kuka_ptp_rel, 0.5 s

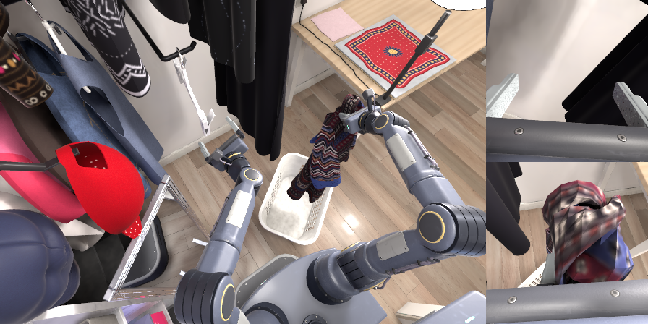R joints 99 -10 62 101 19 30 133, 471 -473 1126, 69 -19 -70, -15 -98 12, 6. L joints -33 36 7 93 61 -45 138, 629 -42 1169, 98 -8 -21, 2 -91 42, 110. Torso joints 496. Camera 204 122 1881, 37 -23 -90, -54 -84 -1

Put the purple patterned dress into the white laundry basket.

R: PTP_REL {A1 -9.29, A2 24.56, A3 1.08, A4 1.16, A5 -38.28, A6 0.49, A7 8.38}
R: GRIP(5.4)
L: PTP_REL {A1 0.05, A2 -0.03, A3 -0.01, A4 0.03, A5 -0.05, A6 0.05, A7 0.05}
L: GRIP(110.0)
